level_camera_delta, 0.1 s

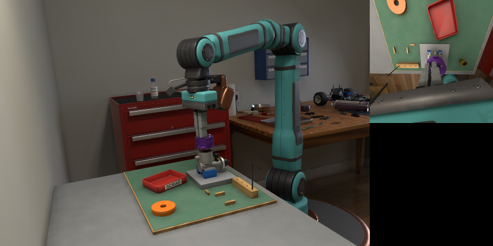R 31 212 871, 0 100 0, -55 0 83, 5. Camera 372, -2 20 98, 100 8 0

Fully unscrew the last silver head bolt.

R500502500500500500515
